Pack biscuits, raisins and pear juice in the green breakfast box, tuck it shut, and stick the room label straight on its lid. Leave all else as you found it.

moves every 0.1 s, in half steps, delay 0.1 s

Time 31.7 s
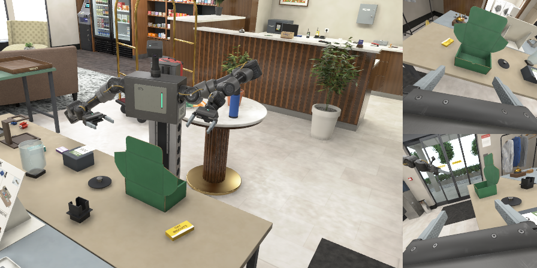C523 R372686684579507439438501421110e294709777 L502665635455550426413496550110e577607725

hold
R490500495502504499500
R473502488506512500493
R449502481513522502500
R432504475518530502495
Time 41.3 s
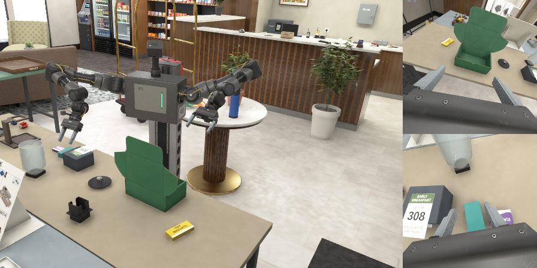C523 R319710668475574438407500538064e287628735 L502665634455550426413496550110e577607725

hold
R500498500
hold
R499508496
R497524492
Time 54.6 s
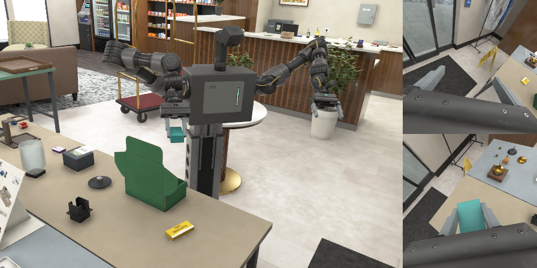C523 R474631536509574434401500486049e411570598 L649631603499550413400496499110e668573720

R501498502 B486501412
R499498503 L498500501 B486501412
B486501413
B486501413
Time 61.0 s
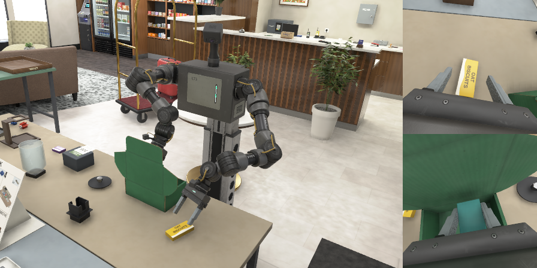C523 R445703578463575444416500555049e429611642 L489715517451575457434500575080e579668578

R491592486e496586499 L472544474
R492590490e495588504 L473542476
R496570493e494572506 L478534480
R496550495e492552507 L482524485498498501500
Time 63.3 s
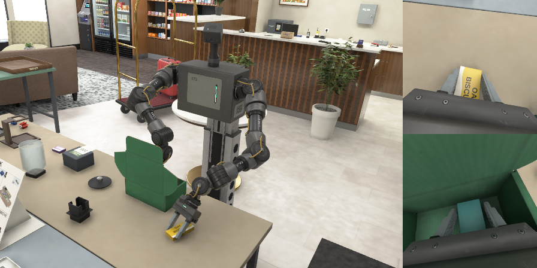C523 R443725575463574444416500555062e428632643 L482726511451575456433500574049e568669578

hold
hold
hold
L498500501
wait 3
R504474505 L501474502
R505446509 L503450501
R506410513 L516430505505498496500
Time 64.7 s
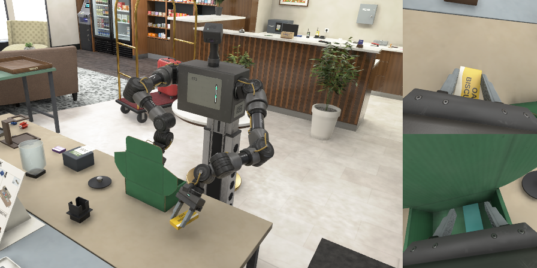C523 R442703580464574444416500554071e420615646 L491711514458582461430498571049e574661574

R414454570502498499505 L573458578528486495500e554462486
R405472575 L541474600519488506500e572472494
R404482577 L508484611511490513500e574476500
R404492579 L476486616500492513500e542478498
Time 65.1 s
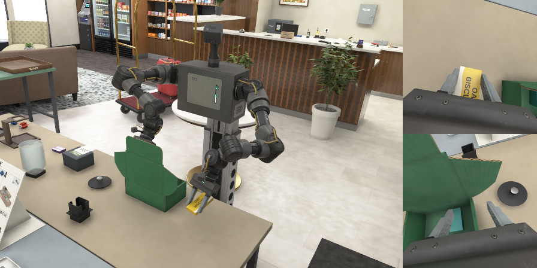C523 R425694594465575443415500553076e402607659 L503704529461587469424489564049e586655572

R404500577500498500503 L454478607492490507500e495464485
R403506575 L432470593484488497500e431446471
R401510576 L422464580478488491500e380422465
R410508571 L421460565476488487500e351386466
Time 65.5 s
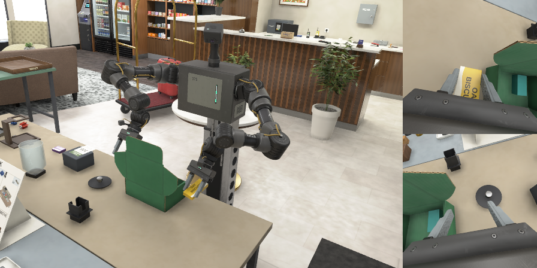C523 R407694609465574443415500552079e384607679 L494699549461583460420490559049e577646568

R419508566 L428462556476490487500e335350482
R425506564502498499504 L433466550478490486500e322338506
R420508568 L427472552479490488500e311358539
R409508573 L416490552484492495500e330396558
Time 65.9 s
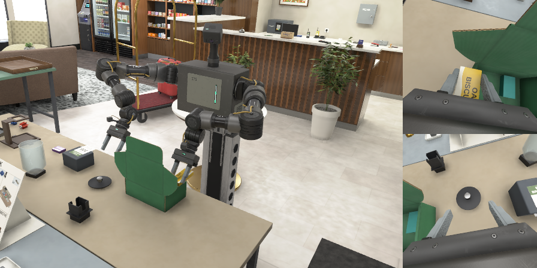C523 R389696624466575444414500552083e373610702 L478692561471577443415507553049e544618569

R402508578 L411520543496498506500e380442552
R404508577500498500504 L421544529505504513500e441482531
R407506574 L443542513509508514500
R411508573 L467532507508508510500
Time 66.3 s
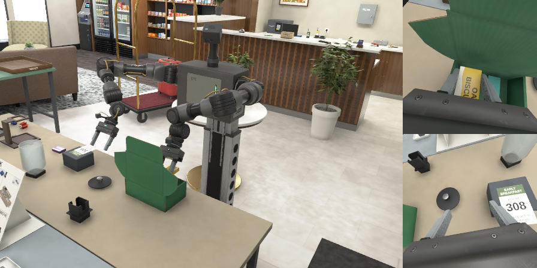C523 R372697637466575443414500551087e368615729 L463696567468575442415505552049e526611576

R407508574 L486514503504504507500
R405508575500500500504e511528606
R403510580e516522596 L497500503
R404510579
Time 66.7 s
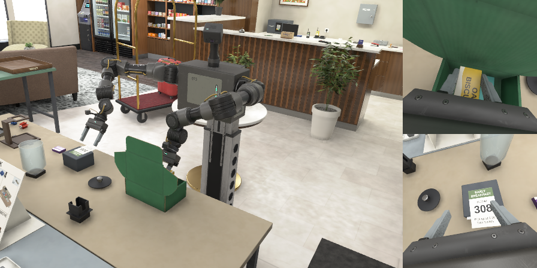C523 R354699652466575444414500551091e370619750 L460699568464575445416500554049e527614576

R406508577500498500500
R407510574500498500504
R407516574 L504500499
R409524573500498500500
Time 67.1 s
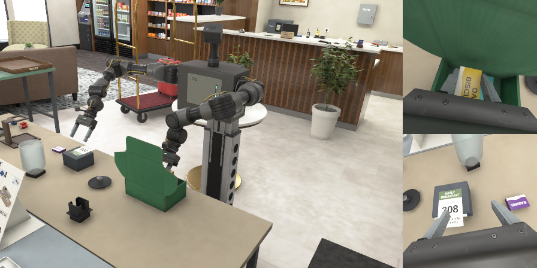C523 R333702669467575443413500550095e374621762 L460699568464575445416500555049e527614576

R409532573
R412538570
R417542566 L500500500
R427540559500498500500
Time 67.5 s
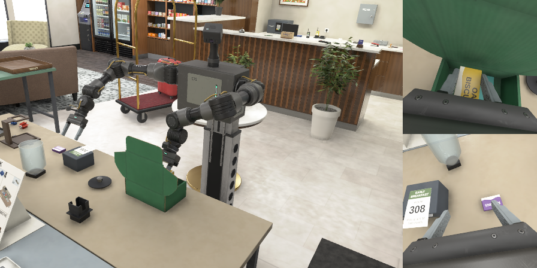C523 R318708681468576443413500549095e374624763 L460699568464575445416500555049e527614576

R447530543
R467518526
R486508513
hold
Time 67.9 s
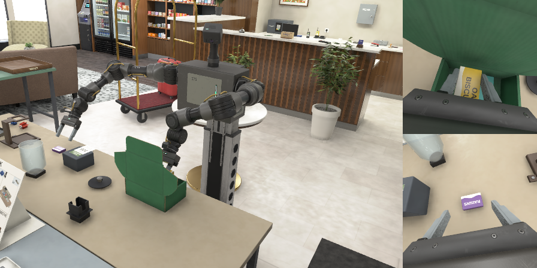C523 R308713689469576442412501548095e373626761 L460699568464575445416500555049e527614576

hold
hold
hold
hold
hold
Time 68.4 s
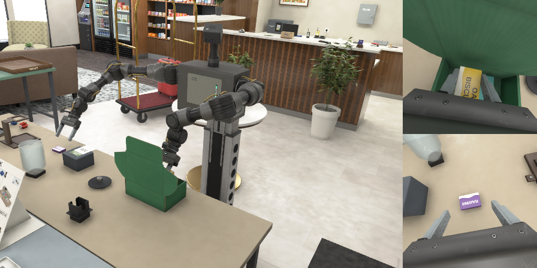C523 R308713689469576442412500548095e373626761 L460699568464575445416500555049e527614576

R502500499
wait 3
R497512491 L499524498
R491526480 L496550495
R483540470 L494582489
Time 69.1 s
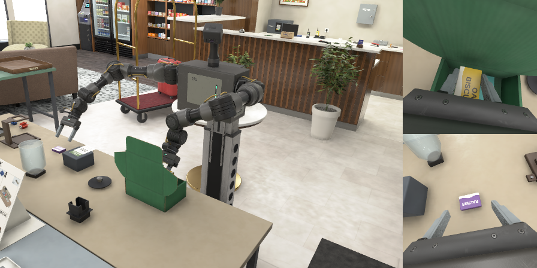C523 R307716688469575442412500548095e373627758 L460704568464575445416500554049e527617576

R479544465 L491594486
R482542466501502502500 L494588487e498562505
R487534473 L496570493e494546508
R491526480 L498552494
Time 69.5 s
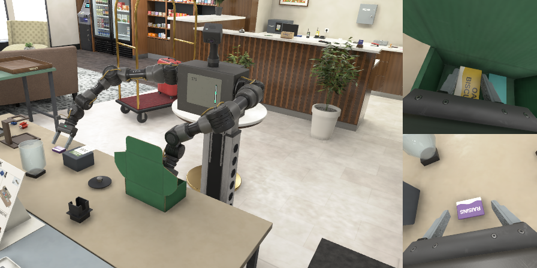C523 R303725681468576443413500549095e371633747 L458722565464575445416500554049e526629577

R493520486 L499540496
R494510489 L497520499
hold
L501500502
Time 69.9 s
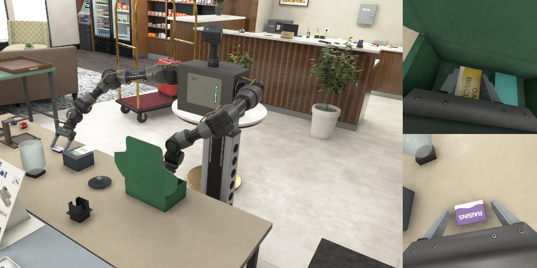C523 R303727679468576443413500549095e370635744 L458726565464575445416500554049e526633577

R501498502500500500460
R501500502500500500460
R500500500500500500460
R502500499500500500464
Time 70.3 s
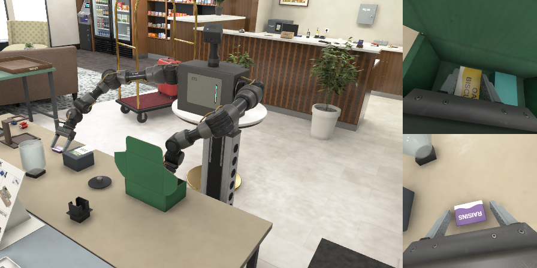C523 R303727679468576443413500549067e370635744 L458726565464575445416500555049e526633577

hold
hold
L500500500500500500513
hold
L500500500
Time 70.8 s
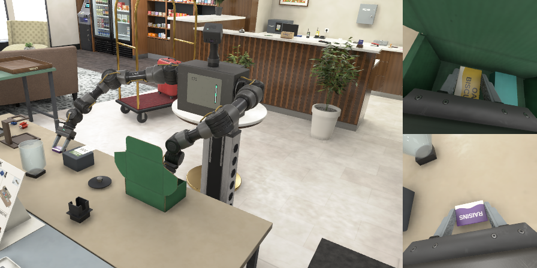C523 R303727679468576443413500549064e370635744 L458726565464575445416500555056e526633577

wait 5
L502500499
hold
L502500499
hold
hold
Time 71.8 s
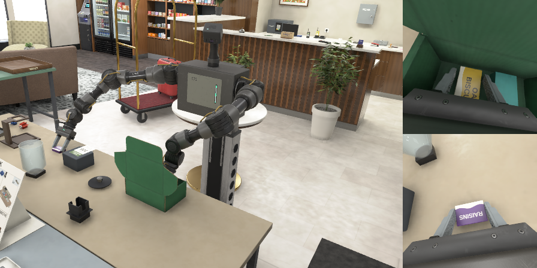C523 R303727679468576443413500549064e370635744 L458726565464575445416500555062e526633577

R500476500 L503476503
R501452497 L504450507
R512432492 L508420510
R530430481 L512404511500502500500e511432488
R553434463 L523394505500508500500e530418481
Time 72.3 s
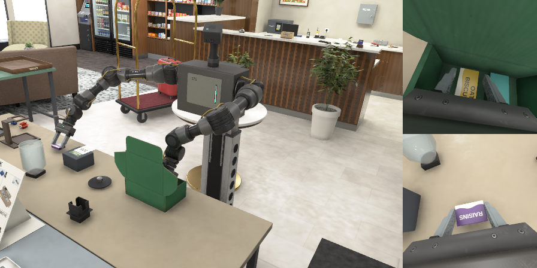C523 R305716677467575443413500549064e370628749 L459713566464575445417500555062e528624575

R575444447500502500500 L536394494500516500504e558414472
R587452439 L554406479498526501500e605424462
R592456437 L567416468499534503507
R594462436 L575428466499538503500
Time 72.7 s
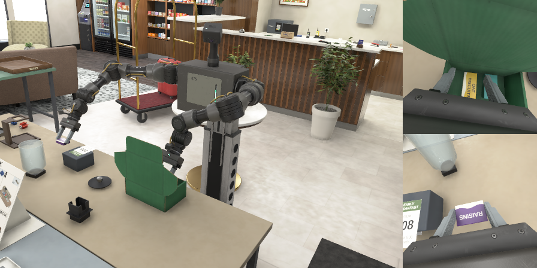C523 R318707668467575443414499550064e371623754 L466695564457575449424500565069e545609569

R596470433499502498500 L576436463499540504500
R595480432e491486467 L577446465499542504500
R595486432 L576458463499542504500
R597488431 L576470463498542505500
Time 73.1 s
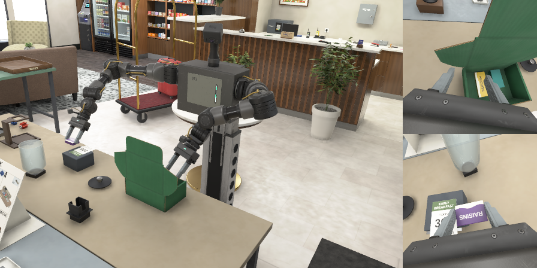C523 R336702655466575444414500551064e370621749 L481684558444573462444499583069e579606565

R598490433 L576482463498542505500
R598490433 L573490467497540503500
R596490433e493488418 L568494470499536503500e587510525
R595490432 L552498478499528503500
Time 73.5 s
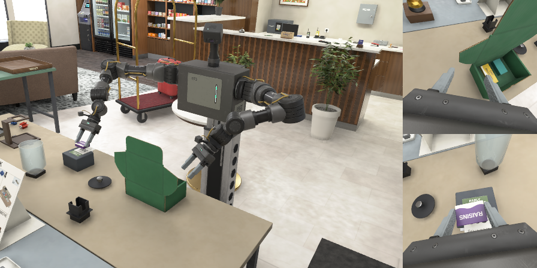C523 R355699642466575443414500551064e368620736 L496680551434571478468500595069e603610570

R593490432500502500500 L537498483499520503500
R595490432 L518500492
R595488432
R597488431e522480374
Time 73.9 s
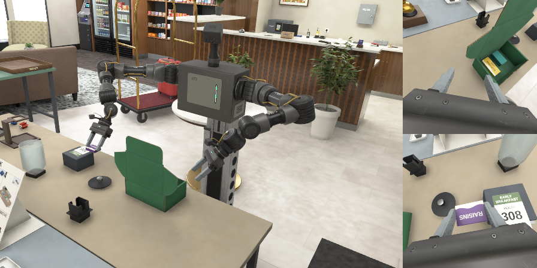C523 R376697626466575444414500552064e369618716 L502680548431570485480500598069e608610572

R595488432
R595488432
R598490433
R598490433500502500500e564482372
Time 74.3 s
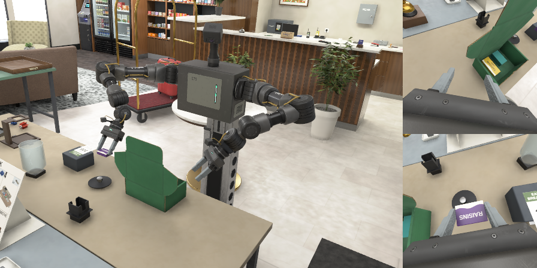C523 R395695613466575444414500552064e377614691 L502680548431570485479500598069e608610572

R596490433
R596488433
R597488431
R597494431501502502500
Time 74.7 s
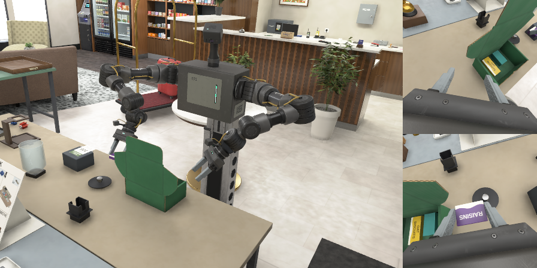C523 R411693601466576444415501552064e391612669 L502680548431571485479500598069e608611572

R598502433e599500405
R596510433e598508416
R592516435500502500500e596516427
R589524440
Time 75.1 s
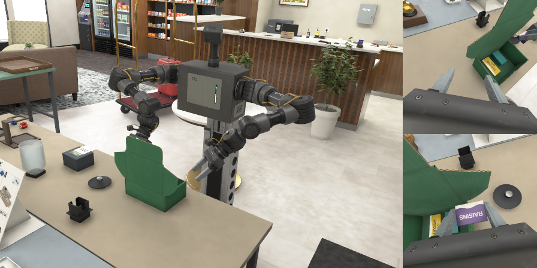C523 R430694588465576445416499554064e410614652 L502680548431571485479500598069e608611572

R582526444
R564522457
R543514471
R520506485
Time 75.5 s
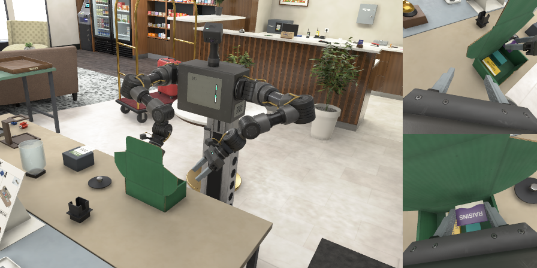C523 R445699577464576445416500554064e424618644 L502680548431570485479500598069e608610572

R509502495
hold
hold
R498500501500502500500
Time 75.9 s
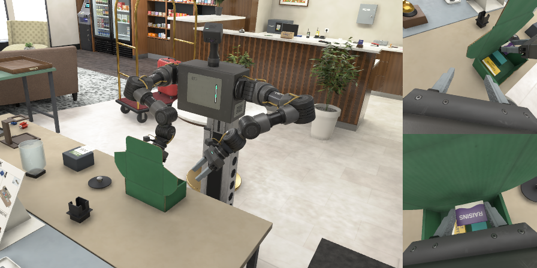C523 R446699576465576445416500554064e425619643 L502680548431570485479500598069e608610572

hold
hold
hold
hold
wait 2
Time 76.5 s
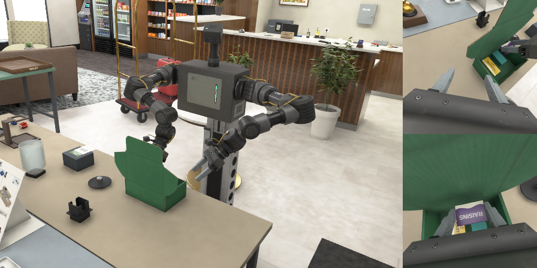C523 R446700576464576445416500555064e425619643 L502680548431570485479500598069e608610572

hold
R497518499
R494538496
R494558494
R495564491
R496560493
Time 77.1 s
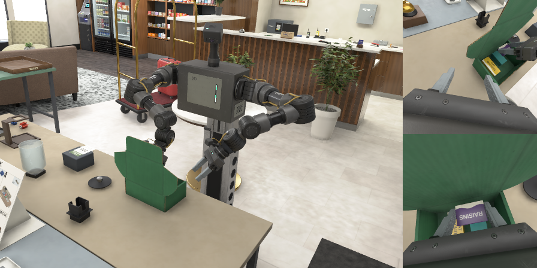C523 R445707575464576446416500555064e426626643 L502680548431570485479500598069e608610572

R496548493
R496536495
R499528496
R499516498
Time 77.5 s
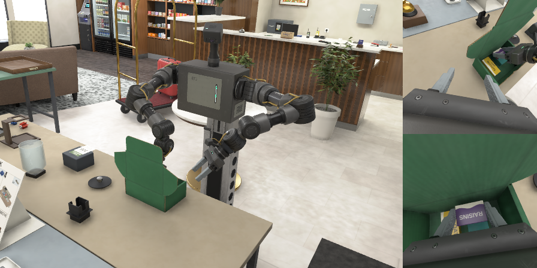C523 R444717574464576445416500555064e427631643 L502680548431570485479500598069e608610572

R500506500500500500513
hold
hold
hold
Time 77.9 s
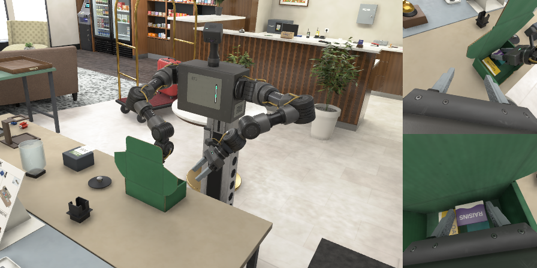C523 R444718574464576446416500555077e427632643 L502680548431570485479500598069e608610572

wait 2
R501480504
R503458508e495468498
R505430515498496501500e485446501
R507418525498494501500
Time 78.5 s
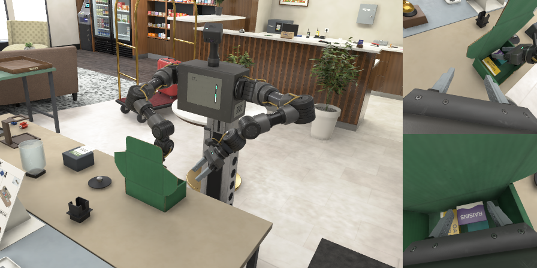C523 R445713574464576445416500555077e425627643 L502680548431571485479500598069e608611572

R505420547498484501500
R502436569498476501500
R501450584496468501500
R501460590496464501500
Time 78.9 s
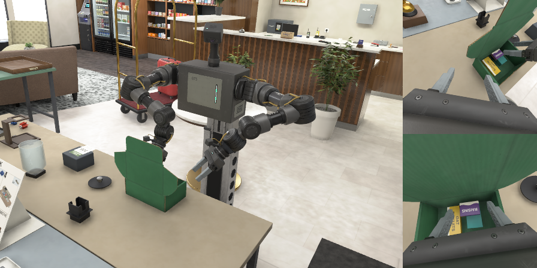C523 R446699584471574440410500544077e415616649 L502680548431570485479500598069e608610572

R501462595496462501500
R500466593496464501500
R501466589496466501500
R502470580498468501500e434484561
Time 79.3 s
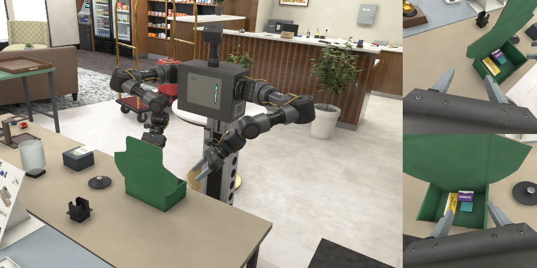C523 R446691602485572432402500521077e400611660 L502680548431570485479500598069e608610572

R502478561498476501500e450490551
R502486542498484501500
R503494520500490500500
hold
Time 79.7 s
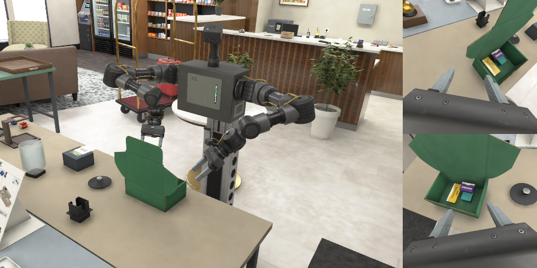C523 R446687613496571429400500506077e392610668 L502680548431570485479500598069e608610572

R500500500
hold
hold
B496500500
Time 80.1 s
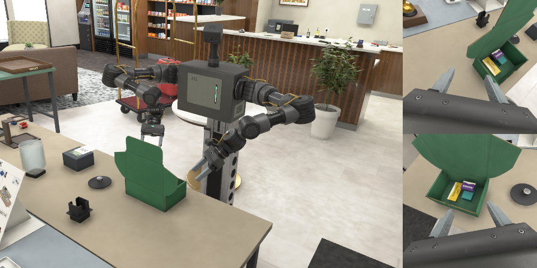C523 R446687613496571430400500505077e392610668 L502680548431570485479500598069e608611572

B484500500
B469500500
B455500500
B446500500
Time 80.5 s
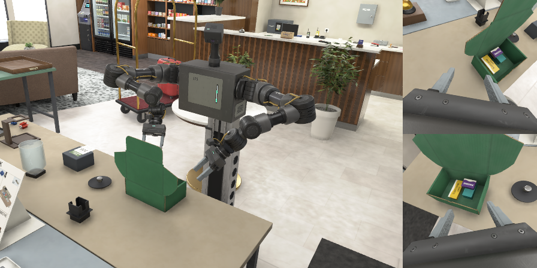C523 R450688619497571430400500505077e398610678 L506681554431571486479500598069e614610581

B443500500
B448500500
B459500500
B474500500
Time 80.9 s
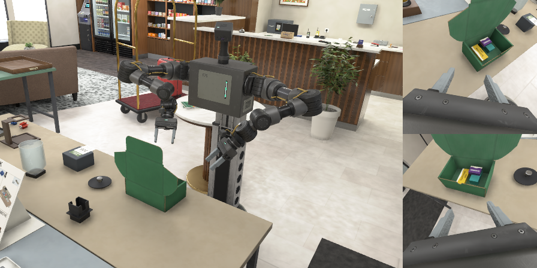C523 R464686639496571429400500505077e409610695 L519679574431570485479501598069e626611599

hold
hold
hold
hold
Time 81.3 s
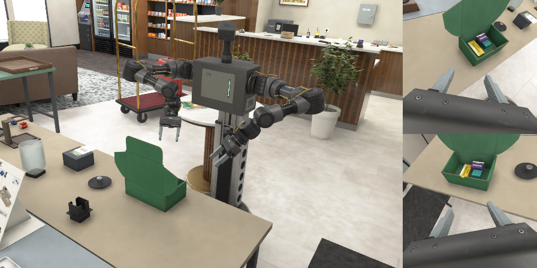C523 R465687642496571430400500505077e411610697 L521680577431571485479500598069e627611601

hold
R488496489500496500500 L485496486
R467496471500492500497 L464500462
R440496449500488500500 L438502437
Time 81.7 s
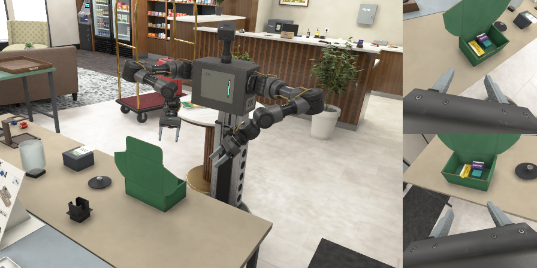C523 R465687641497571430400500504077e407613702 L520679575430570485479500598069e623610600

R426492439499486498500 L423500423
R417488431497488499500e456520568 L417496417
R418484429498488501500e471510546 L418498416
R418484427498488501500e484502533 L423498416
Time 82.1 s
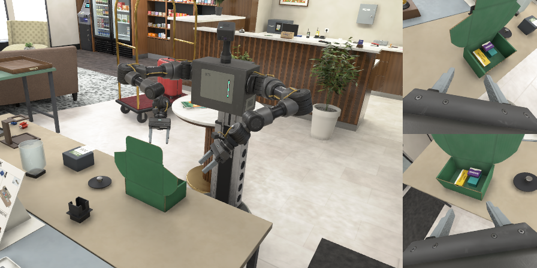C523 R448685627503571430400500495074e398618714 L503680559431571486480500598069e605611595

R418486429499490498500 L429500421
R417490429497490499497 L443498437
R416486427498490501500 L458496457
R417488431498490501500 L480498479
